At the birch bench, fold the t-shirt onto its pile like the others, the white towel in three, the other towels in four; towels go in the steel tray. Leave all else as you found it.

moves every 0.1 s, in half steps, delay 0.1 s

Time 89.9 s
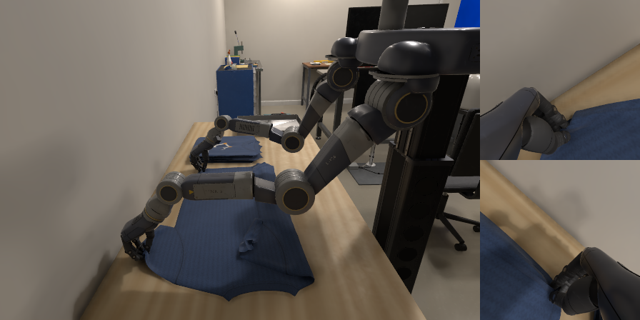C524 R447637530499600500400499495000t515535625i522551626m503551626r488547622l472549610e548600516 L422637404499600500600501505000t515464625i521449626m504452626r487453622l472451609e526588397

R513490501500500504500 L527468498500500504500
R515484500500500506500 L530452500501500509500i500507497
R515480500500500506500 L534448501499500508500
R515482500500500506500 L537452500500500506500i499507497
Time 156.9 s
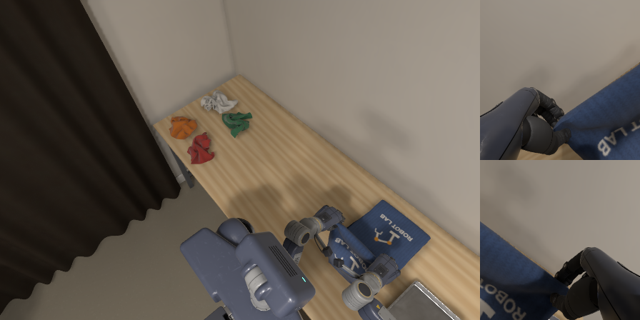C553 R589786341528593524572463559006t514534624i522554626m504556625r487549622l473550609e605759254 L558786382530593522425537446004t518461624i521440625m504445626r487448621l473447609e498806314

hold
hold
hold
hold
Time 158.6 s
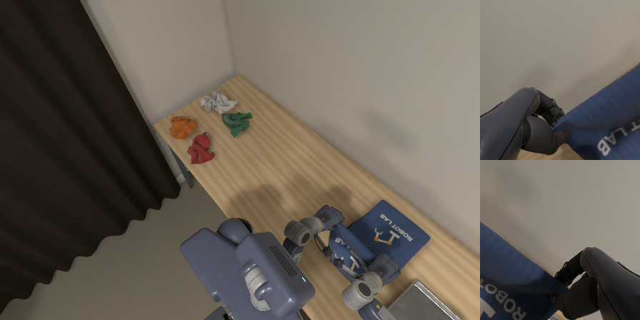C553 R589786341528593524572463559006t514534624i522554626m504556625r487549622l473550609e605759254 L558786382531593522425537446004t518461624i521440625m504445626r487448621l473447609e498806314

hold
hold
R502514504 L502514504498502501500
R509528509496502502500e499506498 L509528509497502504500
R515532515496502505500e499508498 L517532514496500505500
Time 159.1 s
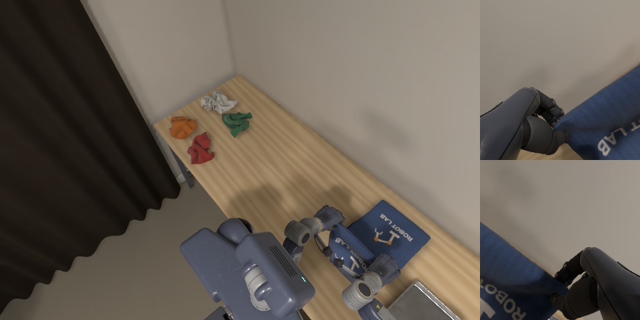C553 R590788342528593523572463559006t514534624i522554626m504556625r487549622l473550609e605760254 L559788383530593521424536446004t518461624i521440625m504445626r487448621l473447609e497807315

R519526517496500505500e498506496 L519528517496500505500
R524522519497500506500e498504496 L522522520497500506500
R526516522497500506500 L526516522497500506500
R529512523496500505500 L529512523496500505500
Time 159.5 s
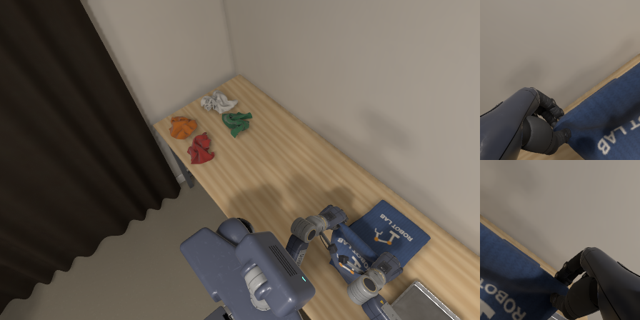C553 R595794346524595520574469560006t514534624i522554626m504556625r487549622l473550609e605761253 L564794387525595518422531445004t518461624i521440625m504445626r487448621l473447609e502805317

R530510525496500505500 L529510523496500505500
R530510525495500507500 L530510525497500506500
R530508525495498507500 L530508525497500506500
R530506525496498505500e503488514 L530506525496500505500
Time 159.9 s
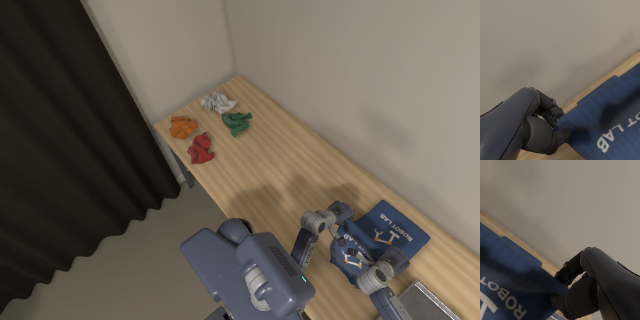C553 R602797351519597516575475561006t514534624i522554626m504556625r487549622l473550609e605762255 L571797392520597515421525444004t518461624i521440625m504445626r487448621l473447609e510801320

R530504525496500505500 L530506525496500505500
R530504525496500505500 L530506525495500507500e538472516
R530504525497500506500 L531506527495500507500e539470517
R531504527495500507500 L532504526496500505500e537472521
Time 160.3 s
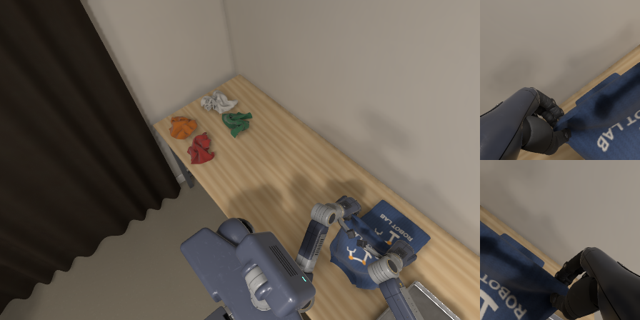C553 R609799357515598512576480562006t514534624i522554626m504556625r487549622l473550609e606760259 L578799397515598511420519444004t518461624i521440625m504445626r487448621l473447609e519795324

R532502526494500506500 L531502524496500505500
R531500527494500506500 L530502525495500507500
R530500525495502507500 L531502527495500507500
R530500525495500507500 L531500527495500507500
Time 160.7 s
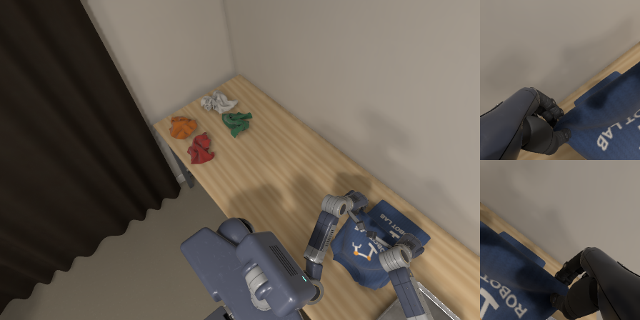C553 R616800362510599508577488563006t514534624i522554626m504556625r487549622l473550609e607758265 L585800403510599507419512443004t518461624i521440625m504445626r487448621l473447609e526790329

R532500526495500507500 L530500525495500507500
R532500526494500506500 L530502525494500506500
R530500525494500506500e501488531 L532502526496500505500
R530500525497500506500e500488534 L532500526497500506500
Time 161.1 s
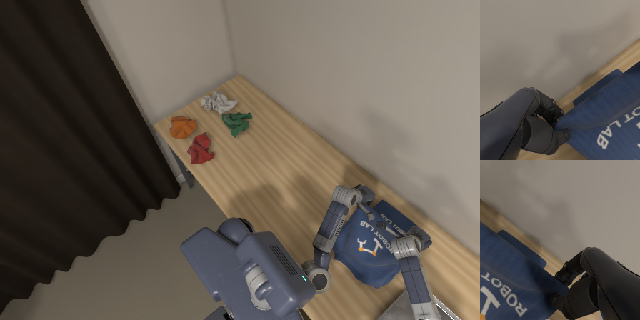C553 R624800368504600503577495563006t514534624i522554626m504555625r487549622l473550609e607757271 L593801409504600502418505443004t518461624i521440625m504445626r487448621l473447609e532784336

R529500523497500506500 L529500523497500506500
R517500514 L515498515497500504500
R503498505
hold
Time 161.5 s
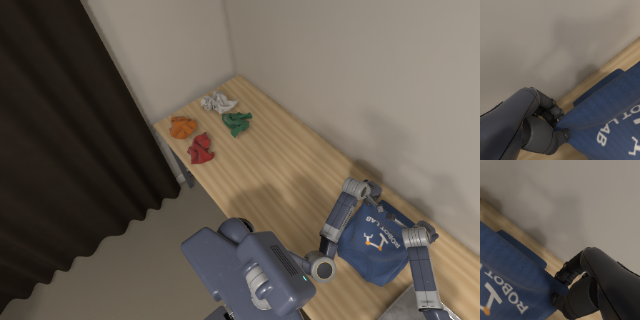C553 R629801372500600501577500563006t514534624i522554626m504555625r487549622l473550609e607756275 L598801413500600500418500443004t518461624i521440625m504445626r487448621l473447609e535780341

L496498497
hold
hold
R498500501
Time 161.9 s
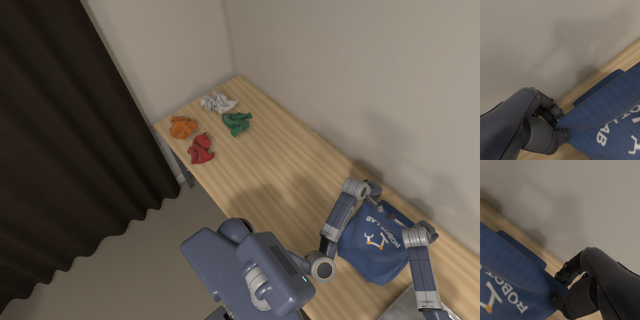C553 R629801372500600501577499563006t514534624i522554626m504555625r487549622l473550609e607756275 L598801412500600500418500443004t518461624i521440625m504445626r487448621l473447609e535780341

R497500499
hold
hold
R497498499
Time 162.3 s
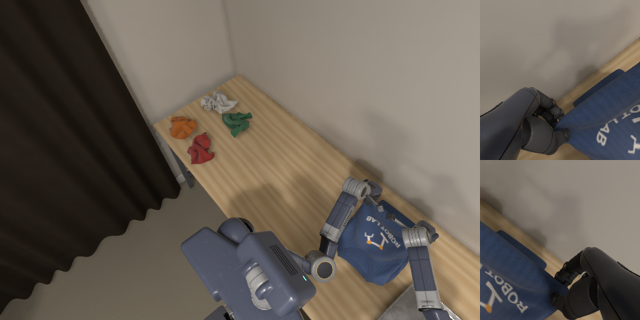C553 R629801372500600501577499563006t514534624i522554626m504555625r487549622l473550609e607756275 L598801413500600500418500443004t518461624i521440625m504445626r487448621l473447609e535780341

hold
R498498501498500501500
R503498505 L503498505
R510498510 L510498510498498501500
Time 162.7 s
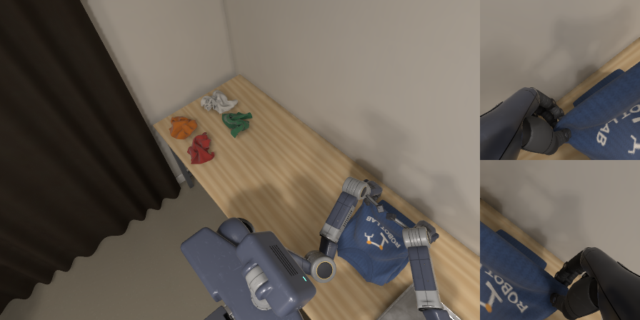C553 R630801372500600500577500563006t514534624i522554626m504555625r487549622l473550609e606756276 L598801413500600500418500443004t518461624i521440625m504445626r487448621l473447609e535780341

R515500515498500501500 L515500515
R516500516 L516500516
R516498516498500501500 L516500516498500501500e511480519
R515498515 L515498515
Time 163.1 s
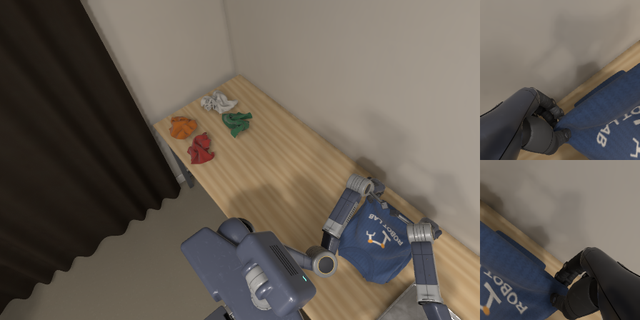C553 R634801375499600499577502563006t514534624i522554626m504555625r487549622l473550609e606756280 L603801416499600499419499442004t518461624i521440625m504445626r487448621l473447609e537777345

R509498509 L508498510
R501498502500500500500
L497498499
hold
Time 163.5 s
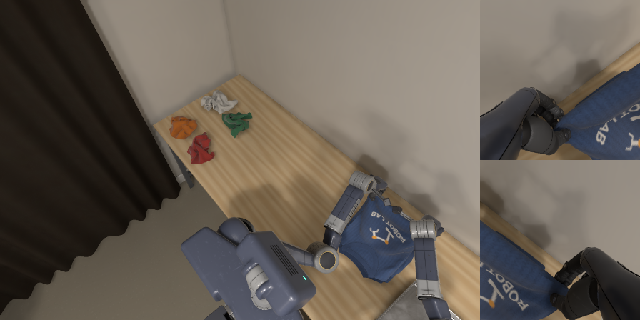C553 R635801377499600499577502563006t514534624i522554626m504555625r487549622l473550609e606756282 L604801418499600499419498442004t518461624i521440625m504445626r487448621l473447609e538776347

hold
hold
hold
hold
hold
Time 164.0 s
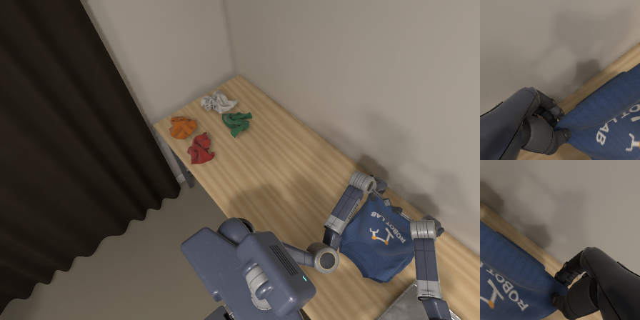C553 R635801377499600499577502563006t514534624i522554626m504555625r487549622l473550609e606756282 L604801418499600499419498442004t518461624i521440625m504445626r487448621l473447609e538776347

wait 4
L495498498
R494498497 L494498497 B502500500
R490498494 L491498496 B504500500
R490498494 L490498494 B506500500
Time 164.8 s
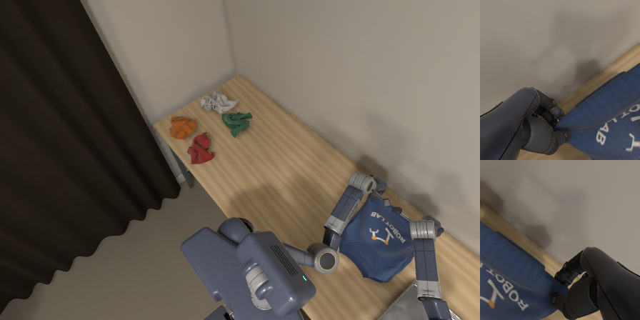C553 R635801376499600499577502563006t514534624i522554626m504555625r487549622l473550609e606756282 L604801417499600499419499442004t518461624i521440625m504445626r487448621l473447609e538776347

R487500493 L489500492 B507500500
R485500490 L485500490 B508500500
R483498489e502492492 L481498490 B509500500
R480496488e501496490 L479498486 B510500500
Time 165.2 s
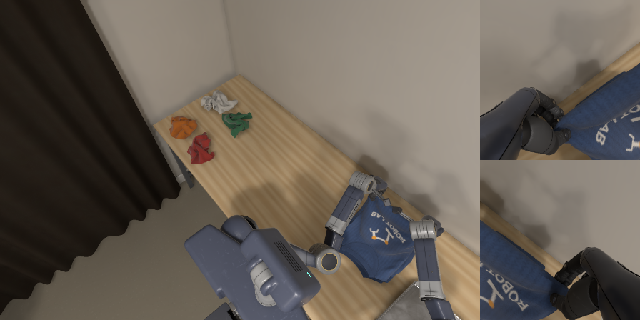C553 R635802377499600499577502563006t514534624i522554626m504555625r487549622l473550609e610756281 L604801418499600499419499442004t518461624i521440625m504445626r487448621l473447609e540778346

R479496486e501500490 L478498485 B511500500
R475500484 L476498486 B513500500
R475498484 L476500486 B514500500
R475498484 L476500486 B514500500
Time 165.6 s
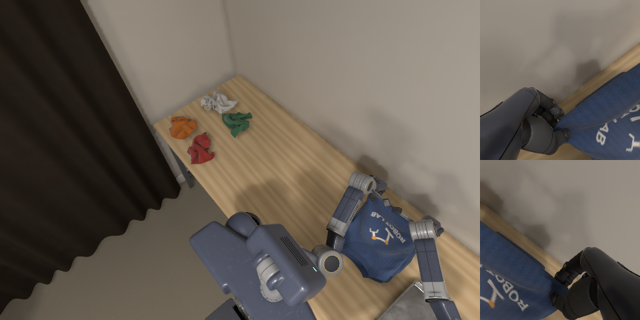C553 R635801377499600499577502563006t514534624i522554626m504555625r487549622l473550609e614756281 L604801418499600499419499442004t518461624i521440625m504445626r487448621l473447609e542780346

R474500482 L474500482 B515500500
R473498480 L471498480 B516500500
R472498481 L471498480 B516500500
R472498481 L472498481 B516499499
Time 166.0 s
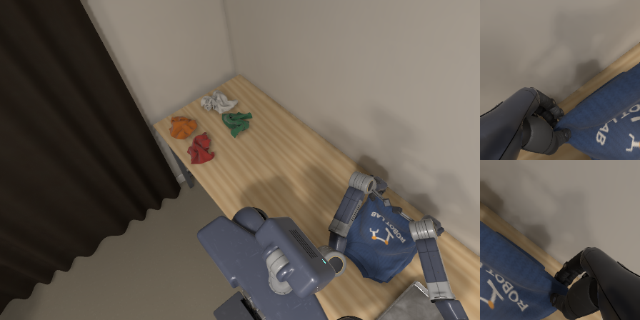C553 R636801377499600499577502563006t514534624i522554626m504555625r487549622l473550609e620757282 L604801418499600499419499442004t518461624i521440625m504445626r487448621l473447609e545784346

R471498480e501496486 L472498481e492504482 B516499499
R471498480 L472498481 B517500500
R471498480 L471498480 B517500500
R471498484 L470500482 B516500500
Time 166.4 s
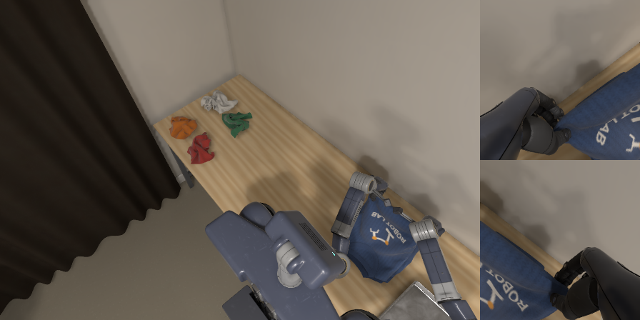C553 R636801376499600499577502563006t514534624i522554626m504555625r487549622l473550609e626757282 L605801417499600499418499442004t518461624i521440625m504445626r487448621l473447609e549786346

R472498483498500501500 L472500483 B515500500
R472498481 L474498482 B515500500
R474498482 L472498483 B515500500
R477498483 L475498484 B514500500
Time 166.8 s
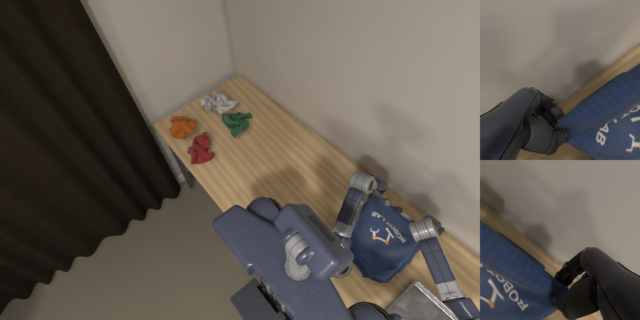C553 R636801377499600498577502563006t514534624i522554626m504555625r487549622l473550609e631757283 L604801417499600499418499442004t518461624i521440625m504445626r487448621l473447609e551789347

R478500485e500496491 L479498486 B513500500
R477498487 L479500486 B512500500
R480498488 L477498487 B511500500
R483498489 L480498488 B509500500
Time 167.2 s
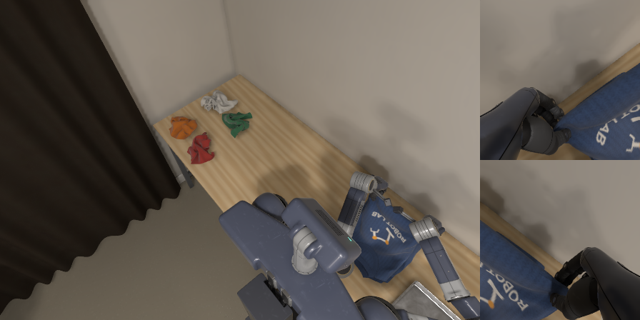C553 R636801377498600498577502563006t514534624i522554626m504555625r487549622l473550609e635757284 L605801418499600499419499442004t518461624i521440625m504445626r487448621l473447609e553790347

R483498489 L485498490 B508500500
R484498493 L486498492 B507500500
R488498495 L488498495 B506500500
R491498496 L491500496 B504500500
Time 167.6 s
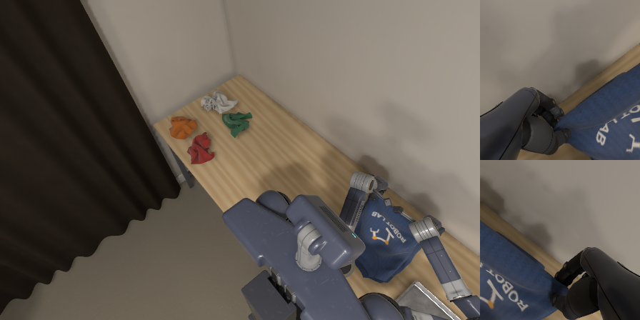C553 R636801377498600498577502563006t514534624i522554626m504555625r487549622l473550609e637757285 L605801418499600499419498442004t518461624i521440625m504445626r487448621l473447609e554792348

R494498497
L495498498
hold
hold
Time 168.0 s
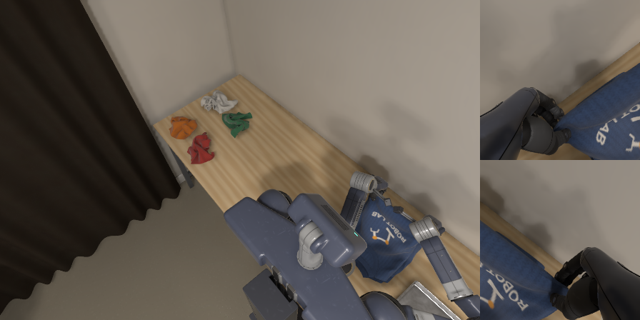C553 R636801377498600498577502563006t514534624i522554626m504555625r487549622l473550609e638758285 L605801418499600499418498442004t518461624i521440625m504445626r487448621l473447609e554792348

hold
hold
hold
R504516507 L504516507
